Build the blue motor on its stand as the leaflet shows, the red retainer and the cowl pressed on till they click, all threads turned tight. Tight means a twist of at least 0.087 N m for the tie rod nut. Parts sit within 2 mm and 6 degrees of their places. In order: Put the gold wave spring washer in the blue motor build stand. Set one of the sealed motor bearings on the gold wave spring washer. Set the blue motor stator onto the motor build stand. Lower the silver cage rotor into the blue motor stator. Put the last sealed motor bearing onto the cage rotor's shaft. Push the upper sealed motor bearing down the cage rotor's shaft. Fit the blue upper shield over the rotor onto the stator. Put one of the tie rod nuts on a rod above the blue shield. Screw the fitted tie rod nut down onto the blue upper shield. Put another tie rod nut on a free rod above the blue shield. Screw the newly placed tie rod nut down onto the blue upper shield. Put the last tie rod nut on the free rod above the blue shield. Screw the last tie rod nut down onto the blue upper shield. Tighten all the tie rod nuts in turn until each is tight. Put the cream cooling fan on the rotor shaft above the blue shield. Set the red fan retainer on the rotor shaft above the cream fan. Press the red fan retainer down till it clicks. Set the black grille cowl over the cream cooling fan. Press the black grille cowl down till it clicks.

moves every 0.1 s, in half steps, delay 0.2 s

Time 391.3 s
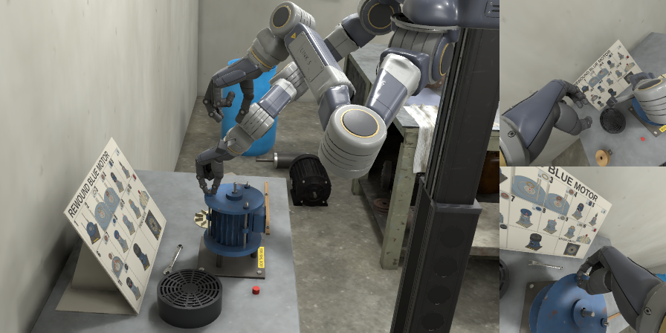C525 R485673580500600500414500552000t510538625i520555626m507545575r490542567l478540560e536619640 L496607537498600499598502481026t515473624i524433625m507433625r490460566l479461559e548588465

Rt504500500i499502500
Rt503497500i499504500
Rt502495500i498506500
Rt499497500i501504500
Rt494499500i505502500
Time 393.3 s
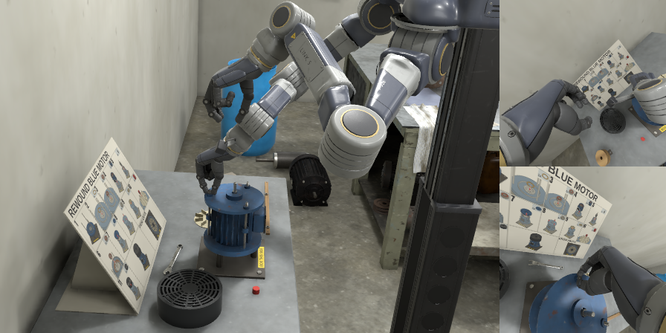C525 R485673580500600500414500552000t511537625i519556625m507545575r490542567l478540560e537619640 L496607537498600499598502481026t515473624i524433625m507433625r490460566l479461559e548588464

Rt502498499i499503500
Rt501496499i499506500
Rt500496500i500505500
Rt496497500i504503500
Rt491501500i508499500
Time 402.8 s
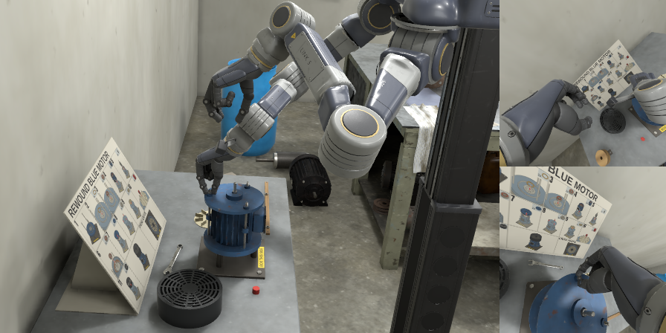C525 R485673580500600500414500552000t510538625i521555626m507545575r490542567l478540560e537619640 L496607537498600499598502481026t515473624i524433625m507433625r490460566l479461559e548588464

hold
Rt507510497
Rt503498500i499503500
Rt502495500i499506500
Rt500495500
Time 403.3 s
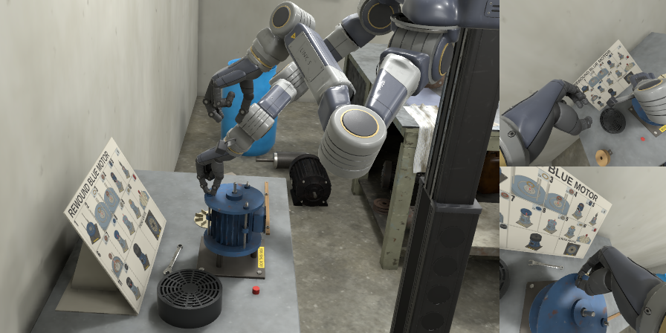C525 R485673580500600500414500552000t515536625i517556626m507545575r490542567l478540560e537619640 L496607537498600499598502481026t515473624i524433625m507433625r490460566l479461559e548588464

Rt495497500i503503500
Rt491501500i508499500
Rt489505500i510496500
Rt492507500i508494500
Rt498508499i502493499
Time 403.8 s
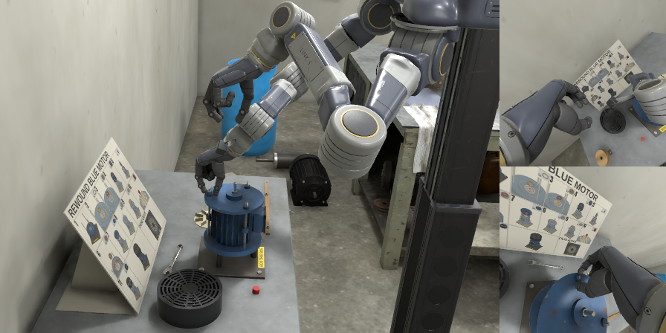C525 R485673580500600500414500552006t510532625i521561626m507545575r490542567l478540560e537619640 L496607537498600499598502481026t515473624i524433625m507433625r490460566l479461559e548588464

Rt505509498i497491498
Rt509510498i495490497
Rt509505500i496494499
Rt508504500
Rt508505499i497495498
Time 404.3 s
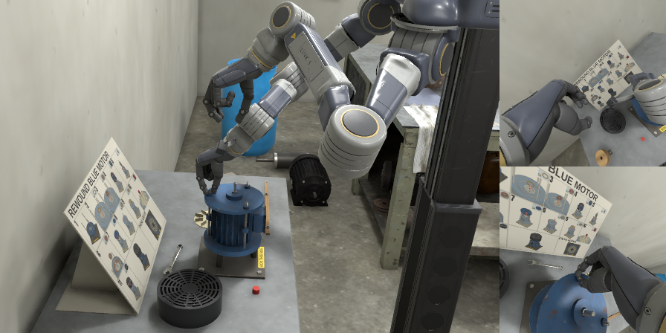C525 R485673580500600500414500552000t507541624i524553625m507545575r490542567l478540560e537619640 L496607537498600499598502481026t515473624i524433625m507433625r490460566l479461559e548588464

Rt508506498
Ri497494497
Rt509508497i497493497
Ri497493497
hold
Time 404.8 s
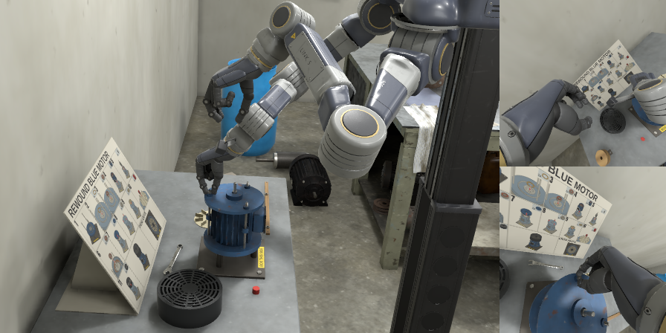C525 R485673580500600500414500552000t510538625i520555626m507545575r490542567l478540560e537619640 L496607537498600499598502481026t515473624i524433625m507433625r490460566l479461559e548588464

Rt507510497
Rt503499500i498502500
Rt502496500i498505500
Rt501495500i498505500
Rt498497500i502504500
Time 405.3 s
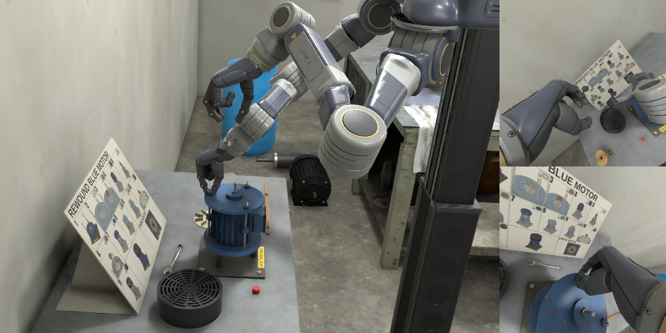C525 R485673580500600500414500552000t515536625i517557626m507545575r490542567l478540560e537619640 L496607537498600499598502481026t515473624i524433625m507433625r490460566l479461559e548588464

Rt493499500i507501500
Rt489503500i510497500
Rt489505500i509495500
Rt495507499i504494499
Rt503509499i499492499
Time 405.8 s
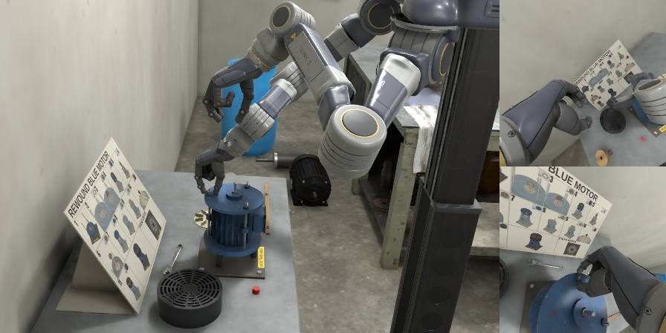C525 R485673580500600500414500552006t510532625i522561626m507545575r490542567l478540560e537619640 L496607537498600499598502481026t515473624i524433625m507433625r490460566l479461559e548588464

Rt508511498i495490497
Rt510507499i496492498
Ri497495498
hold
Rt508506499i497494498
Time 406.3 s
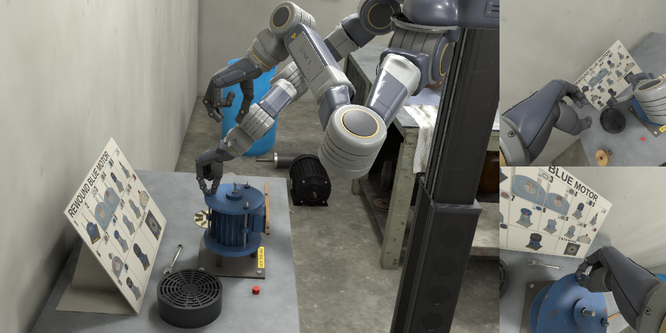C525 R485673580500600500414500552000t508540625i523554625m507545575r490542567l478540560e537619640 L496607537498600499598502481026t515473624i524433625m507433625r490460566l479461559e548588464

Rt508506498
Rt508507497i496493497
Rt509508497
Ri497492497
hold
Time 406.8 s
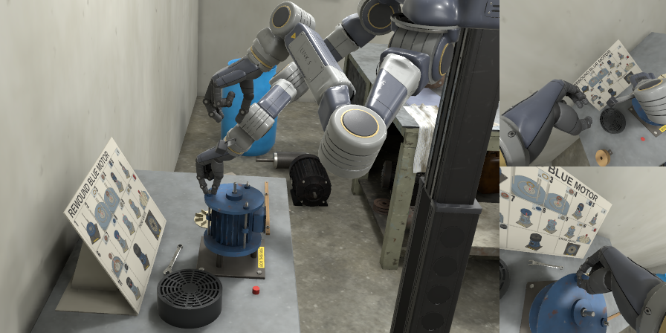C525 R485673580500600500414500552000t510538625i520555626m507545575r490542567l478540560e537619640 L496607537498600499598502481026t515473624i524433625m507433625r490460566l479461559e548588464

Rt503500500i498501500
Rt502498500i499503500
Rt501495500i499505500
Rt500496500i501504500
Rt495498500i505502500
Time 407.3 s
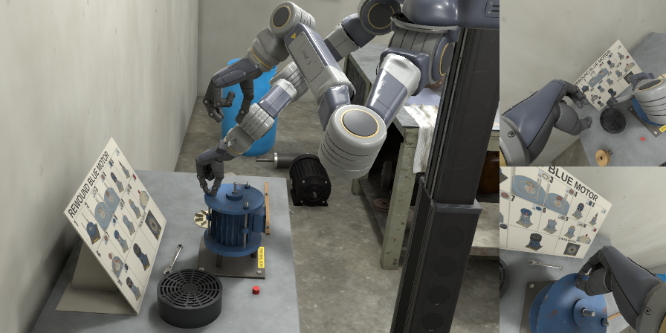C525 R485673580500600500414500552001t515535625i516558626m507545575r490542567l478540560e537619640 L496607537498600499598502481026t515473624i524433625m507433625r490460566l479461559e548588464

Rt490502500i509499500
Rt489505500i510496500
Rt493506499i507495499
Rt500508499i501493499
Rt506510499i496490498
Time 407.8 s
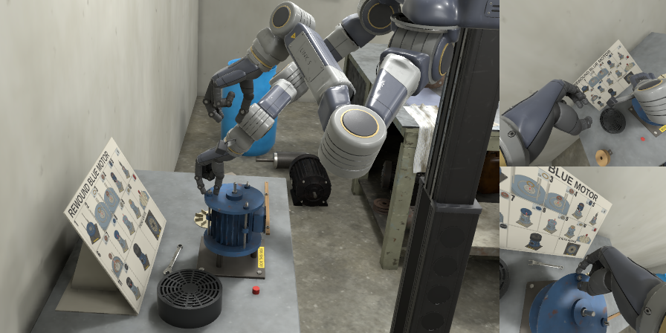C525 R485673580500600500414500552003t506534625i525559626m507545575r490542567l478540560e537619640 L496607537498600499598502481026t515473624i524433625m507433625r490460566l479461559e548588464

Rt508510499i494490498
Rt508505499i496494498
Rt508505499
hold
Rt508506498i497494498
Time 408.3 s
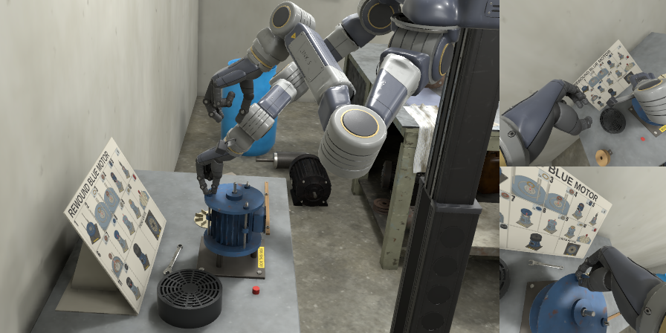C525 R485673580500600500414500552000t508540625i522554626m507545575r490542567l478540560e537619640 L496607537498600499598502481026t515473624i524433625m507433625r490460566l479461559e548588464

Rt509507497i497494497
Ri496493497
Rt508509497
Rt507510497i498492497
hold
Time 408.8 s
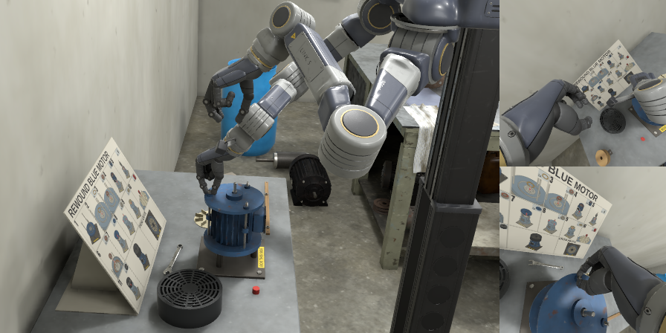C525 R485673580500600500414500552000t511537625i519555626m507545575r490542567l478540560e537619640 L496607537498600499598502481026t515473624i524433625m507433625r490460566l479461559e548588464

Rt503499500i499502500
Rt502496500i499505500
Rt501495500i500505500
Rt497497500i503504500
Rt491500500i507500500
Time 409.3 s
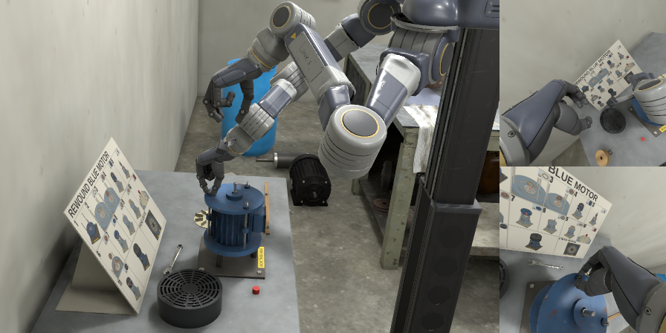C525 R485673580500600500414500552003t516534625i516559626m507545575r490542567l478540560e537619640 L496607537498600499598502481026t515473624i524433625m507433625r490460566l479461559e548588464

Rt489504500i510497500
Rt490505500i508495500
Rt497507499i503494499
Rt504509499i498491499
Rt508511498i495490497
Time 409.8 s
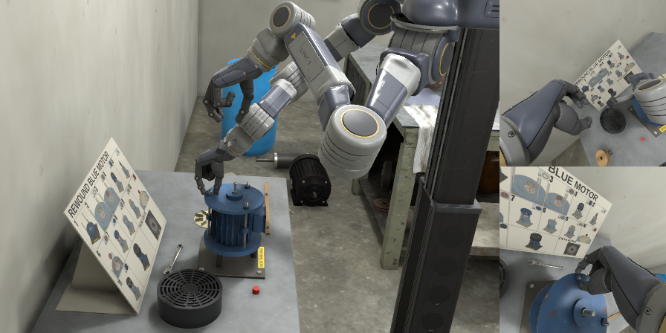C525 R485673580500600500414500552001t504535625i526558626m507545575r490542567l478540560e537619640 L496607537498600499598502481026t515473624i524433625m507433625r490460566l479461559e548588464

Rt509506499i496493498
hold
Rt508505499
Rt508506499i497495498
Rt508507498
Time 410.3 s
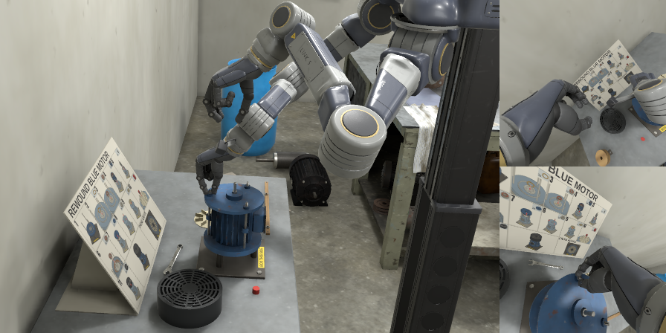C525 R485673580500600500414500552000t508539625i523554625m507545575r490542567l478540560e537619640 L496607537498600499598502481026t515473624i524433625m507433625r490460566l479461559e548588464

Rt508507497i496494497
Rt509508497
Ri497492497
Rt507510497
Rt503500500i499501501
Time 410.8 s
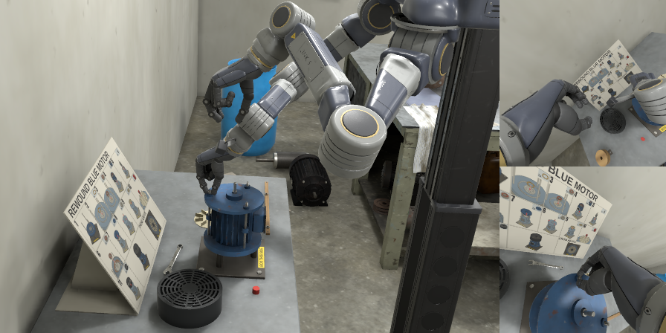C525 R485673580500600500414500552000t512537625i518556625m507545575r490542567l478540560e537619640 L496607537498600499598502481026t515473624i524433625m507433625r490460566l479461559e548588464

Rt501497500i499504500
Rt501495500i500505500
Rt499496499i501504499
Rt494499500i506502500
Rt489503500i509498500
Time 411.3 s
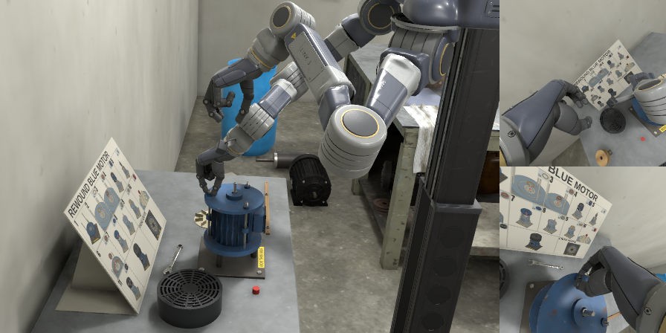C525 R485673580500600500414500552003t516534625i516560626m507545575r490542567l478540560e537619640 L496607537498600499598502481026t515473624i524433625m507433625r490460566l479461559e548588464

Rt489505500i510495500
Rt494506500i505494500
Rt502508499i500492499
Rt507510499i496490498
Rt508510498i495490497
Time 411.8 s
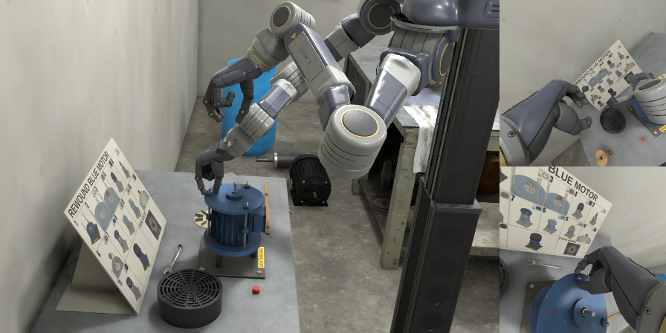C525 R485673580500600500414500552000t504537625i526557626m507545575r490542567l478540560e537619640 L496607537498600499598502481026t515473624i524433625m507433625r490460566l479461559e548588464

Rt508505499i496495498
hold
Rt508505499
Rt508506498i497494497
Rt509507497
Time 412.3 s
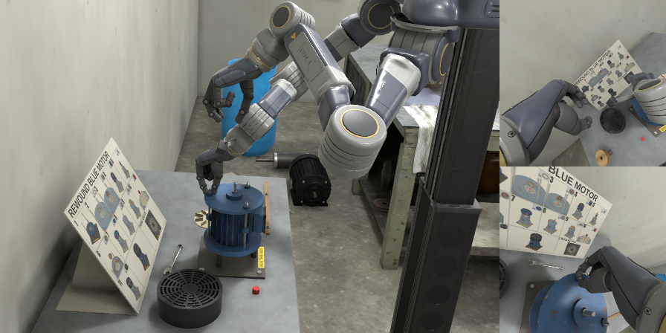C525 R485673580500600500414500552000t508539625i522554626m507545575r490542567l478540560e537619640 L496607537498600499598502481026t515473624i524433625m507433625r490460566l479461559e548588464

Rt509508497i497493497
Ri497493497
Rt507510497
hold
Rt502498500i499503501
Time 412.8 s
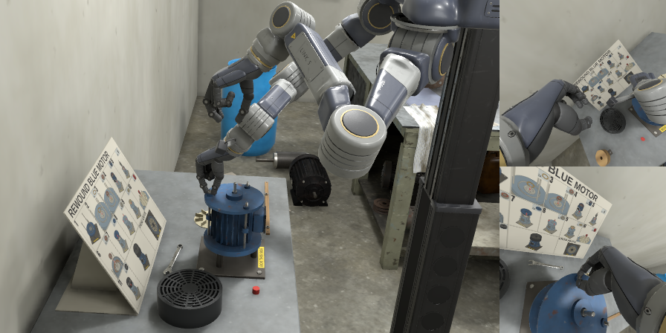C525 R485673580500600500414500552000t513536625i517556625m507545575r490542567l478540560e537619640 L496607537498600499598502481026t515473624i524433625m507433625r490460566l479461559e548588464

Rt501495500i499505500
Rt500495500i500505500
Rt496497500i504503500
R502500501t491501500i508500500
Rt489505500i510496500
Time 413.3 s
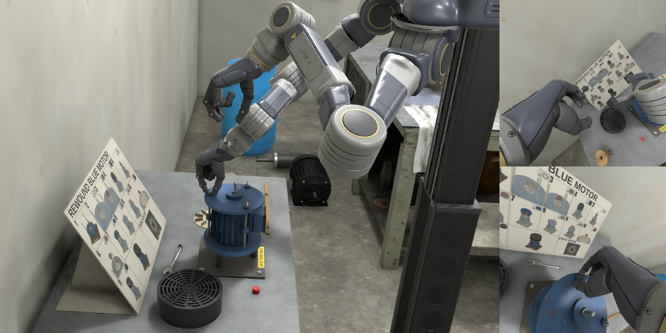C525 R485673580500600500414500552006t516532625i516561625m507545575r490542567l478540560e537619640 L496607537498600499598502481026t515473624i524433625m507433625r490460566l479461559e548588464

Rt492506500i507494500
Rt498507499i502493499
Rt505509499i497491498
Rt508510498i495490497
Rt509506500i497494499
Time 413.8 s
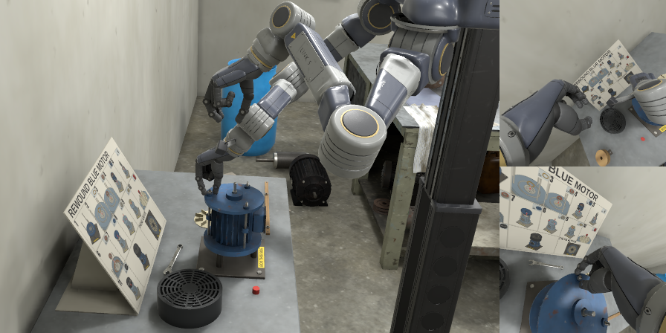C525 R485673580500600500414500552000t505538625i526555625m507545575r490542567l478540560e537619639 L496607537498600499598502481026t515473624i524433625m507433625r490460566l479461559e548588464

Rt508505499i497495498
Rt508505499
Rt508506498i497495497
Rt508507497i497494497
Rt509508497i497494497
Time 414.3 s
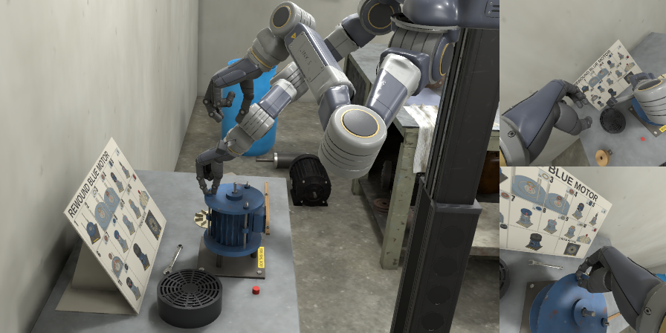C525 R485673580500600500414500552000t509539625i522554625m507545575r490542567l478540560e537619639 L496607537498600499598502481026t515473624i524433625m507433625r490460566l479461559e548588464

Ri497493497
Rt508509497i498493498
Rt507510497
Rt503499500i499502501
Rt502496500i499505500
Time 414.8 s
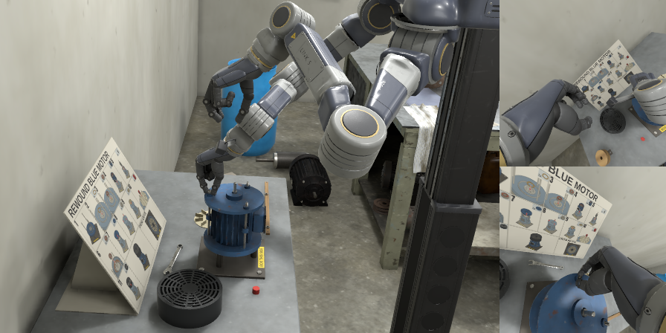C525 R485673580500600500414500552000t514536625i517556626m507545575r490542567l478540560e537619639 L496607537498600499598502481026t515473624i524433625m507433625r490460566l479461559e548588464

Rt501495500i499505500
Rt498497500i502504500
Rt492499500i506501500
Rt489503500i510497500
Rt489505500i509495500
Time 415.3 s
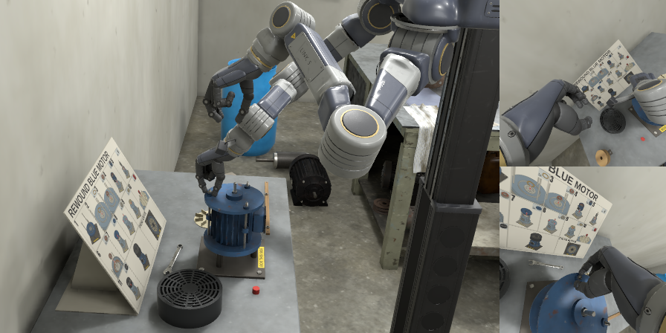C525 R485673580500600500414500552006t515532625i517562626m507545575r490542567l478540560e537619639 L496607537498600499598502481026t515473624i524433625m507433625r490460566l479461559e548588464

Rt496507499i505494499
Rt503509499i499492498
Rt508510498i495490497
Rt509507499i495492498
Ri497495499
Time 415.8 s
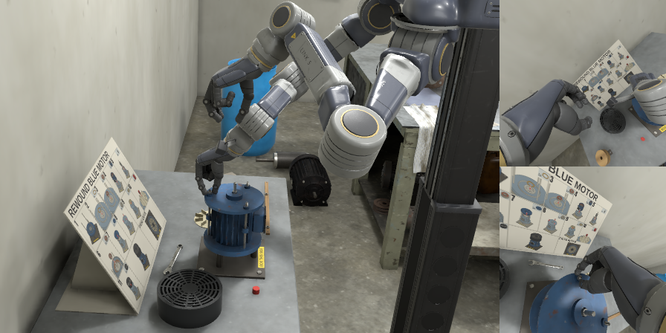C525 R485673580500600500414500552000t506540624i525554625m507545575r490542567l478540560e537619639 L496607537498600499598502481026t515473624i524433625m507433625r490460566l479461559e548588464

Rt508505499
Rt508506499i497495498
Ri497494497
Rt509507498i497494497
Rt509508497i497493497
